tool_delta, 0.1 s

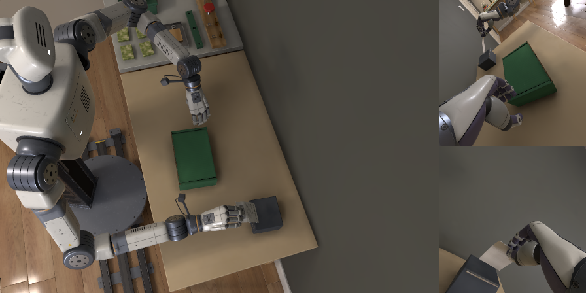R 167 1309 305, 85 50 17, 49 -86 10, 0, tips 15 43 124, 21 55 126, 4 55 125, -12 50 121, -27 52 109. L -1 1366 712, 0 100 0, -35 0 94, 40, tips 15 -19 124, 21 -75 125, 4 -74 126, -12 -75 122, -27 -77 109. Base. Camera 2268, 7 92 39, 100 -8 0

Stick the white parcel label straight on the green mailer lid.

R500501498500500500500t501509497i500494498m500497499r500499499l500500500 L500500500500500500501t500500500i500500499m500500500r500500500l500500500 B500500500
